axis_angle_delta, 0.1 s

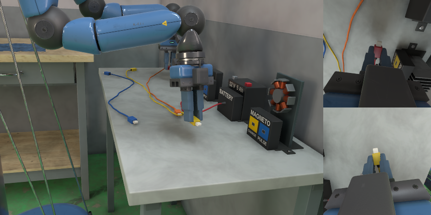R 471 -337 907, 4 -24 -97, -96 -26 3, 16. L 579 267 904, 0 4 -100, 100 -7 0, 16. Base. Camera 217 -982 1162, 25 91 -33, 97 -25 4

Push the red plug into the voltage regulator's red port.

right position: 1.3 0.1 0.1; rotation: 0.14 -0.04 0.99 8.8; gripper: 0.0
left position: 0.0 -0.3 0.0; rotation: 0.00 0.00 -1.00 9.5; gripper: 0.0
base: 0.0 0.0 0.0
